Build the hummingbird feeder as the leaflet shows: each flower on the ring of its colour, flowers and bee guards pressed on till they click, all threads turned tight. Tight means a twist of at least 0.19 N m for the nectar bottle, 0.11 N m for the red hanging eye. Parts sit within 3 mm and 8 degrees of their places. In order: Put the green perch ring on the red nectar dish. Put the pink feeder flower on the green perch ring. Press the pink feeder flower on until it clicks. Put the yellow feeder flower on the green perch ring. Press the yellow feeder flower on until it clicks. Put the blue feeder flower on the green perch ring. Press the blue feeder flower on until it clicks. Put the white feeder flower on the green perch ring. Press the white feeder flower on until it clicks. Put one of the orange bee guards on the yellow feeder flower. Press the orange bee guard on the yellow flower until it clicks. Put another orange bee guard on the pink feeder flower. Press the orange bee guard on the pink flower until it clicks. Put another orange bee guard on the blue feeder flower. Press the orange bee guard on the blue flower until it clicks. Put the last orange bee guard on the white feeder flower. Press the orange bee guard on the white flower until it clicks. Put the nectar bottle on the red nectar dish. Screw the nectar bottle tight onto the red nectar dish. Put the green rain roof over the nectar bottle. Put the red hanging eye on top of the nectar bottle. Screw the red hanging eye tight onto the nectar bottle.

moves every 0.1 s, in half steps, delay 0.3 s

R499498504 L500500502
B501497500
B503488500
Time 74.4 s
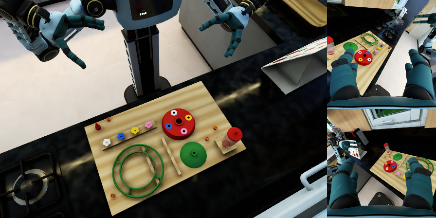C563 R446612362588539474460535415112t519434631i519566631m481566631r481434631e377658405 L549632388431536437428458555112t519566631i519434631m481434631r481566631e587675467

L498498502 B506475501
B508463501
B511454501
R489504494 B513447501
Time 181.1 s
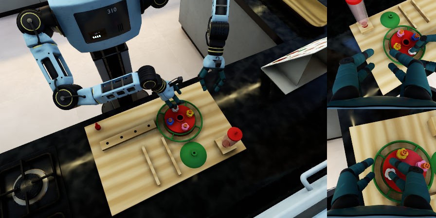C563 R516697365555583508520497402032t519476631i519524631m481525631r481476631e412666349 L551679369495577437400500508032t519524631i519476631m481476631r481524631e555612476

hold
hold
Rm500497501
hold
hold
Rm500498501
hold
hold
Rm500499501
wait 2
Rm500500502
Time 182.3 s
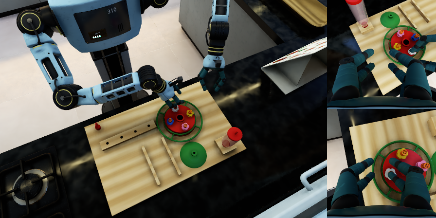C563 R516697365555583508520497402032t519476631i519524631m481523631r481476631e412666349 L551679369495577437400500508032t519524631i519476631m481476631r481524631e555612476

hold
hold
hold
Rm500500502
Rm500501502
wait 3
Rm500501502
hold
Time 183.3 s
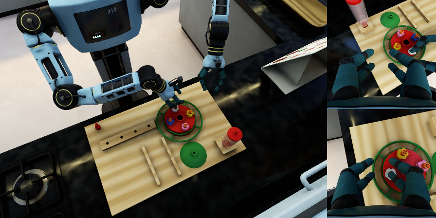C563 R516697365554583508520497402032t519476631i519524631m481523631r481476631e412666349 L551679369495577436400500508032t519524631i519476631m481476631r481524631e555612476

Rm500502502
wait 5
Rm500502503
hold
hold
hold
Rm500503502
hold
hold
hold
hold
Rm500503502
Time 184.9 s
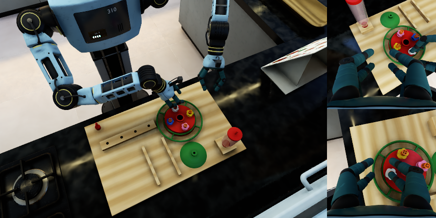C563 R516697366555583508520497402032t519476631i519524631m481524631r481476631e412666349 L551679369495577436400500508032t519524631i519476631m481476631r481524631e555612476

hold
hold
hold
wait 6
Rm500503502
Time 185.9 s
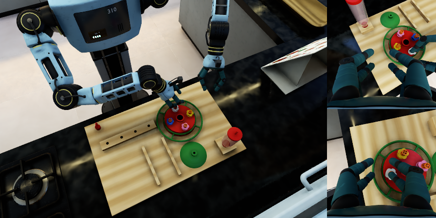C563 R516697366554583508520497402032t519476631i519524631m481524631r481476631e412666349 L551679369495577436400500508032t519524631i519476631m481476631r481524631e555612476

hold
Rm500504503
hold
hold
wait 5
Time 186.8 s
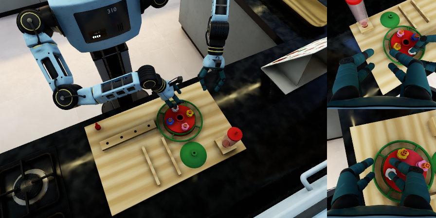C563 R516697366555583508519497402032t519476631i519524631m481524631r481476631e412666349 L551679369495577436400500508032t519524631i519476631m481476631r481524631e555612476

hold
Rm500504502
hold
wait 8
R495496493m500503502 L506492471502502500500t500506500i500493500m500494500r500506500
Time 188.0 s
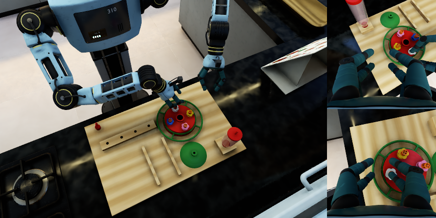C563 R516697366554583508519497402032t519476631i519524631m481524631r481476631e412666349 L551679369495577436400500508032t519524631i519476631m481476631r481524631e555612476

R486474486 L516484442502504498500t500518500i500481500m500482500r500518500
R464470469 L529476417504504499500t500519500i500481500m500481500r500519500e528724439
R437476455m500501500 L536474410504502499500t500513500e511728403
R411492444m500498498 L531472401504504499500
R390500435 L525472388506506499500
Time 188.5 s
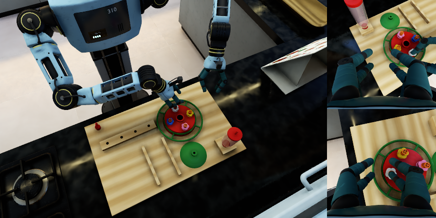C563 R516696365554584509519498402032t519476631i519524631m481526632r481476631e412666349 L551678365494578437400500510045t519531631i519470631m481471631r481530631e557620474

R379506425m500498499 L526474376506506497500
R375508421e379502488 L531480369506506497500
R377510421 L535486370506506497500
R377510423 L537490372505506495500
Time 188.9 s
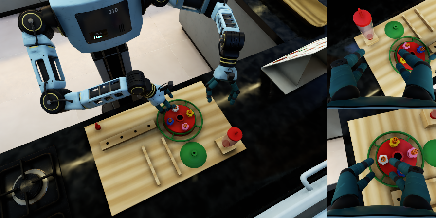C563 R504694357554583510519499402032t519476631i519524631m481525632r481476631e400665344 L558674350492579439401499512071t519544631i519457631m481457631r481543631e558652456

R382508428 L533496387505506495500
R398508436 L524504410503504494500
R421508453 L516508440
R451504471 L511508465501500496500
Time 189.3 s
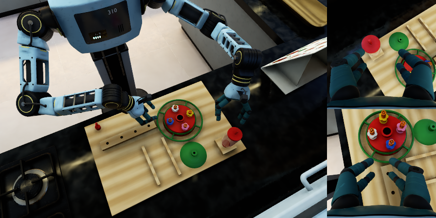C563 R484695344555583510519500402032t519476631i519524631m481524631r481476631e379665343 L564672328489582444401498516071t519544631i519456631m481456631r481544631e554654429

R474502486 L508504485
L507500495498500498500
hold
hold
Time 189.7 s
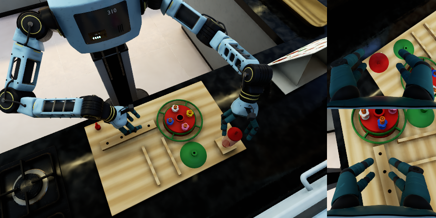C563 R470696335555583511519500402032t519476631i519524631m481524631r481476631e366663344 L567673315489583446402499519071t519544631i519456631m481456631r481544631e549649415

hold
L498500502
hold
hold
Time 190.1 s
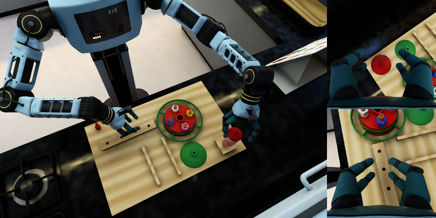C563 R469697334554583511519500402032t519476631i519524631m481524631r481476631e365662345 L568673314489583445402500519071t519544631i519456631m481456631r481544631e549648414

L498510502
L498522502
L498530500
L498530500
L498520500
L498512502
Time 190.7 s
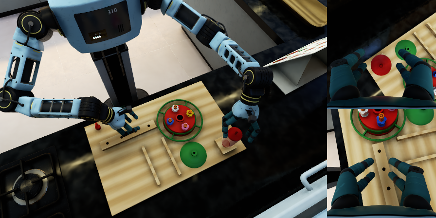C563 R469697334554583511519500402032t519476631i519524631m481524631r481476631e365662345 L568675314489583445402500519071t519544631i519456631m481456631r481544631e549649415

hold
hold
hold
Rt500501500i500499500m500499500 L499500504t500494500i500506500m500506500r500495500
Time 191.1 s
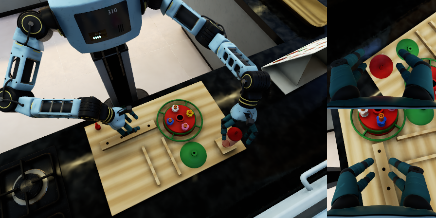C563 R469697334554583511519500402032t519476631i519524631m481524631r481476631e365662345 L568679314489583445402500519071t519544631i519456631m481456631r481544631e548650415

R502500502502502498500t500505499i500490498m500490498r500509498 L499502504t500488500i500511500m500512500r500489500
R518498515507512491500t500503500i500497500m500497500r500503500 Lt500493500i500506500m500507500r500493500
R537496527515522482500t500507498i500488496m500488496r500511497 Lt500493499i500511499m500512499r500489499
R552492537519530476500t500500501i500502501m500502501r500498501 Lt500497500i500504500m500504500r500496500
R557492540522532473500i500503501 Lt500492499i500511498m500511498r500489498
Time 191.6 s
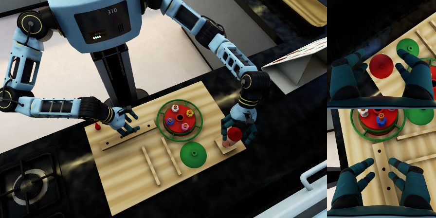C563 R469697334554583511519500402029t519477631i519522631m481523631r481477631e365662345 L568680314489583445402500519062t519538631i519461631m481461631r481540631e548651415

R559490542524534471500 Lt500485497i500521495m500524495r500476495
R561492542524534471500 Lt500501500i500499500m500502500r500497500
R561492542524536471500m500501500r500499500
R561492544522536471500 L496494501r500497500
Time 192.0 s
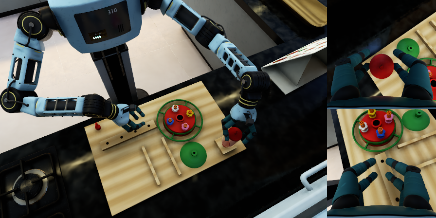C563 R477696339564576510506508400022t519480631i519518631m481518631r481481630e367666346 L568680314489583445402500519046t519531631i519469631m481466631r481535631e548651415

R561492544522536471500 L496472503i500494501m500503500r500496500
R561492544522536471500 L487448508
R561492544522534471500 L460442525500498500500m500504500r500495499
R559494542522534473500 L430450543500496500500m500505500r500495499e515518538
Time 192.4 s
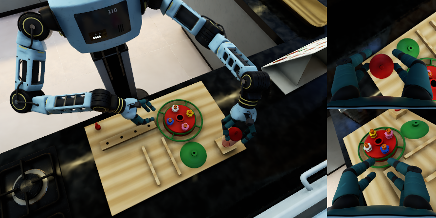C563 R486695344575565506490520403025t519479631i519521631m481521631r481479631e370673351 L568680314489583445402500519042t519530630i519472630m481466631r481535631e548651415

R552502535519528476500 L403464560500494500500r500494499
R543512526515522482500 L390472568500494500500m500506500
R528514514508514489500 L384478571
R515512506 L379482573502496502500m500507499r500494499
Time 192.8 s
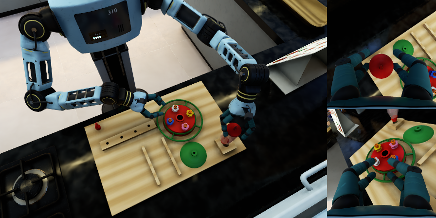C563 R497693351585552498476535409025t519479631i519521631m481521631r481479631e376683359 L565673316490583445402500518047t519532631i519468631m481465631r481534631e550650418

R506506503 L379488573502496502500m500508499r500493499
L379492573502494502500
R500500502 L382496571m500508499
L390500568502496502500r500492499e496518516
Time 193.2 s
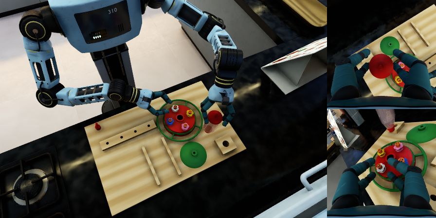C563 R504695355589544491469545416025t519479631i519521631m481521631r481479631e381688366 L546668328493583444401501514048t519532631i519468631m481465632r481534631e553655428

L417510551m500509498e494518511
L443520535502498502500
L469522518m500510498r500491499
L485516510
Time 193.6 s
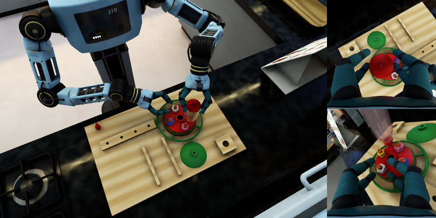C563 R505695355589544491469545416025t519479631i519521631m481521631r481479631e381688367 L529667338494583444401501511048t519532631i519468631m481466632r481534631e554657434

L491508505m500510499
L496504503r500490499
hold
Lm500511499
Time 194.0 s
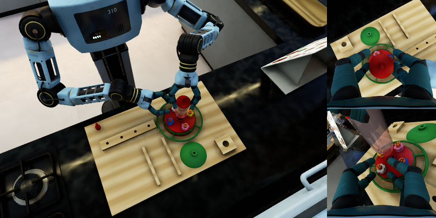C563 R505695355589544491469545416025t519479631i519521631m481521631r481479631e381688367 L520670344495583444401500510048t519532631i519468631m481466631r481534631e553659436

Lr500489498
hold
Lm500512498
Lr500488498
L498500502
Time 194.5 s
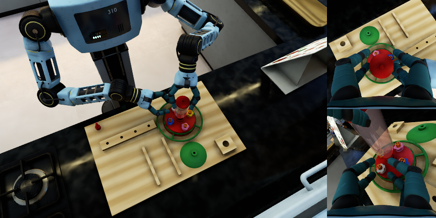C563 R505695355589544491469545416025t519479631i519521631m481521631r481479631e381688367 L520671344494583445401500510048t519532631i519468631m481466631r481534631e553659436

L500502500
L500508500r500487498
L500516500m500513497
L500518502
L498514502m500514497
Lr500486498
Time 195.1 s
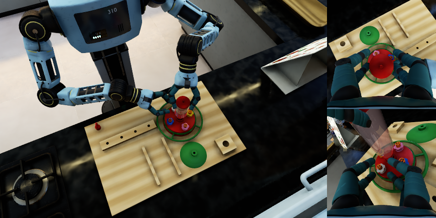C563 R505695355589544491469545416025t519479631i519521631m481521631r481479631e381688367 L520671344494583445401500510048t519532631i519468631m481466631r481534631e553660436

hold
hold
Lr500485498
Lm500515497
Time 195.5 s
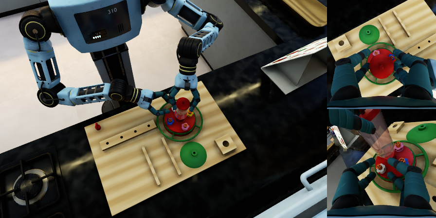C563 R505695355589544491469545416025t519479631i519521631m481521631r481479631e381688367 L520674344494583445401500510048t519532631i519468631m481467631r481534631e553660437

Lt500512500i500488500m500502500r500498500
Lm500499500r500499500
Lt500510500m500498500r500501500
Li500495500m500496500r500502500
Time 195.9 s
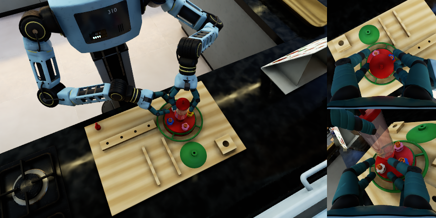C563 R505695355589544491469545416025t519479631i519521631m481521631r481479631e381688367 L520674344494583445401500510048t519532631i519468631m481467631r481534631e553660437

Lm500495500r500504500
Lm500493500r500505499
Lm500493500r500506499
Lr500506500
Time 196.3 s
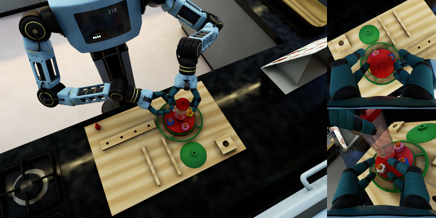C563 R505695355589544491469545416025t519479631i519521631m481521631r481479631e381688367 L520674344494583445401500510070t519544631i519457631m481465631r481536632e553660437

Lr500504500
hold
R504506501 L498500502506500499500
R514520498 L499502504518500498500
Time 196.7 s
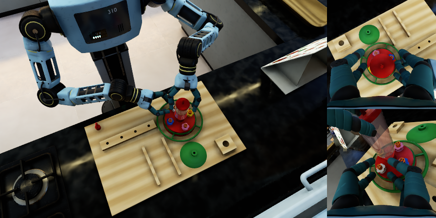C563 R505695355589544491469545416025t519479631i519521631m481521631r481479631e381688367 L520674344494583445401500510071t519544631i519456631m481457631r481542631e553660437

R519530496 L499502504531500496500
R517530496 L499502504539500495500
R510526497 L497504506541500495500
R502522500 L497504506541500495500e490470438
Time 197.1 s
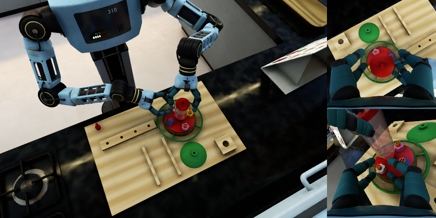C563 R506697355589544491469545416025t519479631i519521631m481521631r481479631e382689367 L520675344494586449401500510072t519544631i519456631m481456631r481544631e553660436

R498516502 L497504508541500495500e493460443
R498510502 L497502508541500495500e493454445
L497504506541500495500e491452446
Rm500503501 L499504506541500495500e489452448
